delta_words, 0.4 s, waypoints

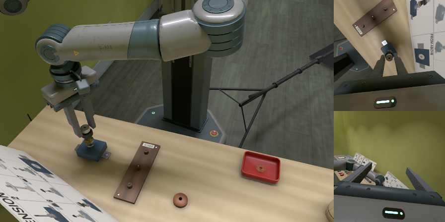R -358 75 708, 33 7 -94, -94 0 -33, 128. L -240 555 527, 0 100 0, -67 0 -74, 33. Camera 1463, -2 69 73, 100 2 0

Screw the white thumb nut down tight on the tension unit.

R right 0 tipaway 0 L right 1 away 1 ccw 59
